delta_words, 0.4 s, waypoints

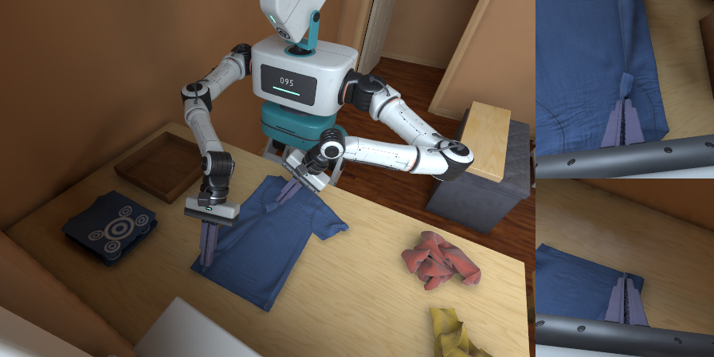R -161 661 356, -16 84 -52, -96 0 28, 4. L 43 660 565, -46 89 5, -74 -41 53, 3. Base. Camera 690, 0 71 70, 100 0 0

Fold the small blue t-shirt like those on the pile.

R right 2 down 1 near 1 open 15 L right 2 near 2 tipaway 0 open 15 B500500500
